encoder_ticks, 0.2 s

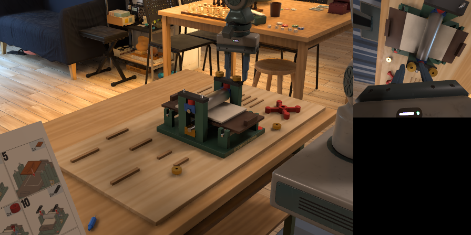R joints 49 24 46 119 -23 47 79, 473 -82 176, 0 1 -100, 93 36 0, 38. Torso joints 543. Base. Camera -227 935 615, 61 -67 -42, -74 -67 -2
2610,2323,2567,3397,1785,2579,2947,38,543,0,0,2048

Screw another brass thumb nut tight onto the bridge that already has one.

2675,2356,2656,3397,1720,2602,2661,38,542,0,0,2048
